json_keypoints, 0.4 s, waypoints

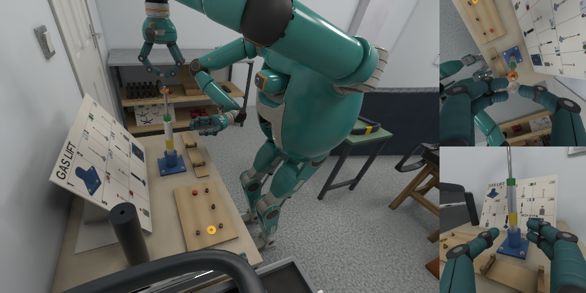R 402 -52 128, 94 35 2, 35 -94 -1, 45, tips 0 -31 145, 12 31 147, -12 31 147. L 519 -8 361, 0 0 -100, 90 -44 0, 14, tips 0 17 130, 12 -14 130, -12 -14 130. Base. Camera 584 610 559, -32 -74 -60, -94 34 7
{"right": {"points": [289.8, -93.9, 126.3, 390.9, -21.5, 128.6, 413.6, -82.6, 128.1], "thumb": [0.0, -31.4, 144.9], "index": [11.5, 30.9, 146.7], "middle": [-11.5, 30.8, 146.8]}, "left": {"points": [519.2, -7.5, 480.7, 534.7, -15.1, 360.8, 504.1, -0.3, 360.7], "thumb": [0.0, 17.3, 129.5], "index": [11.5, -14.0, 130.3], "middle": [-11.5, -13.5, 130.3]}, "base": [0.0, 0.0, 0.000]}

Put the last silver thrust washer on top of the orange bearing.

{"right": {"points": [289.8, -93.8, 126.3, 390.9, -21.4, 128.6, 413.7, -82.6, 128.1], "thumb": [0.0, -31.6, 144.9], "index": [11.5, 31.0, 146.6], "middle": [-11.5, 30.9, 146.7]}, "left": {"points": [520.2, -4.6, 466.6, 529.7, -9.5, 346.7, 511.7, -0.8, 346.6], "thumb": [0.0, 13.5, 127.0], "index": [11.5, -11.0, 129.0], "middle": [-11.5, -10.6, 129.1]}}
